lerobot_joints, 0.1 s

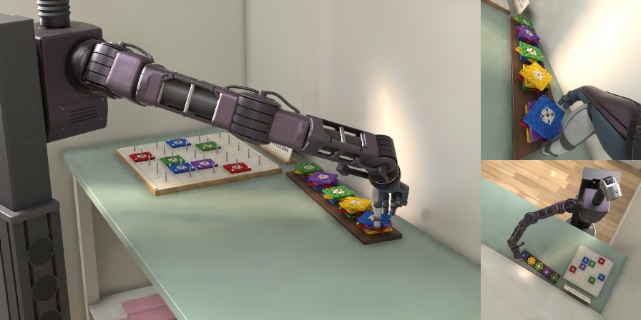R joints 58 69 -79 43 132 -47 -65, 482 -542 45, 0 0 -100, 96 30 0, 68, tips 13 -1 105, 20 79 106, 5 80 106, -8 34 55, -18 32 50. Torso joints 670. Base. Camera -774 -1384 717, 66 67 -34, 71 -70 -1
{"j1.pos": 58.3, "j2.pos": 69.0, "j3.pos": -79.0, "j4.pos": 43.1, "j5.pos": 132.3, "j6.pos": -47.3, "j7.pos": -65.1, "grip.pos": 85, "thumb_x.pos": 12.5, "thumb_y.pos": -1.3, "thumb_z.pos": 104.6, "index_x.pos": 20.1, "index_y.pos": 79.2, "index_z.pos": 105.8, "middle_x.pos": 5.3, "middle_y.pos": 80.1, "middle_z.pos": 105.5, "ring_x.pos": -8.0, "ring_y.pos": 33.5, "ring_z.pos": 55.4, "little_x.pos": -18.0, "little_y.pos": 32.3, "little_z.pos": 49.6, "t1.pos": 670.0, "forward.pos": 0.0, "left.pos": 0.0, "turn_left.pos": 0.0}

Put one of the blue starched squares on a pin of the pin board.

{"j1.pos": 58.0, "j2.pos": 69.0, "j3.pos": -78.9, "j4.pos": 43.2, "j5.pos": 132.4, "j6.pos": -47.0, "j7.pos": -65.2, "grip.pos": 85, "thumb_x.pos": 12.5, "thumb_y.pos": -1.3, "thumb_z.pos": 104.6, "index_x.pos": 20.1, "index_y.pos": 79.0, "index_z.pos": 105.9, "middle_x.pos": 5.2, "middle_y.pos": 80.6, "middle_z.pos": 105.5, "ring_x.pos": -8.1, "ring_y.pos": 34.0, "ring_z.pos": 55.1, "little_x.pos": -17.7, "little_y.pos": 32.3, "little_z.pos": 49.5, "t1.pos": 670.0, "forward.pos": -0.1, "left.pos": 0.1, "turn_left.pos": 0.0}
